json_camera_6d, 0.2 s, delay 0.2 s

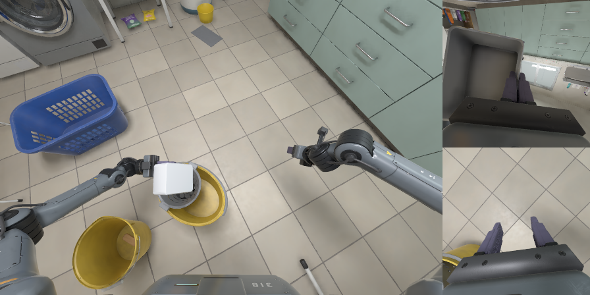R 330 17 688, 8 -6 99, 98 19 -7, 60. L -212 77 695, 99 -6 -10, -4 -98 20, 8. Base. Head 0 69. Camera 1096, 0 -36 -93
{"right": {"position": [0.330, 0.017, 0.688], "rotation": [0.183, -0.980, -0.074, 0.980, 0.188, -0.070], "gripper": 0.060}, "left": {"position": [-0.212, 0.077, 0.695], "rotation": [0.111, 0.193, 0.975, -0.042, -0.979, 0.199], "gripper": 0.008}, "base": [0.000, 0.000, 0.000], "head": [0.001, 1.201]}

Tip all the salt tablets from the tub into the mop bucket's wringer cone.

{"right": {"position": [0.330, 0.017, 0.688], "rotation": [0.183, -0.980, -0.074, 0.980, 0.188, -0.070], "gripper": 0.060}, "left": {"position": [-0.220, 0.082, 0.686], "rotation": [-0.027, 0.202, 0.979, -0.042, -0.979, 0.201], "gripper": 0.000}, "base": [0.000, 0.000, 0.000], "head": [0.001, 1.200]}
